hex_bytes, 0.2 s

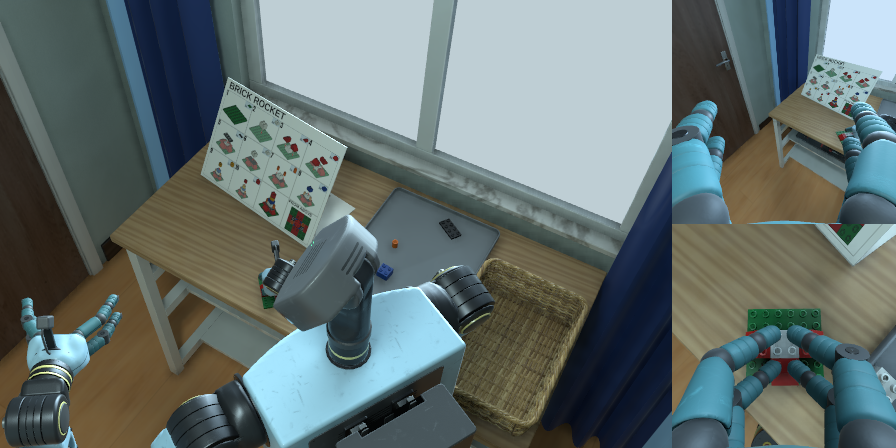R -137 1411 1005, -12 83 55, 98 0 22, 4, tips 19 -10 131, 19 10 131, -19 11 131, -19 -11 131. L -422 955 620, -10 27 96, 99 6 9, 112, tips 19 66 131, 19 -66 131, -19 -66 131, -19 66 131. Base. Camera 1467, 0 76 64, 100 0 0

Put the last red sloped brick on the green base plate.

8278127C28067FF7F3EC38007AD8098008527FE80084A8018007B1802800800800800800800000800800800800800800800800800800800800800800800
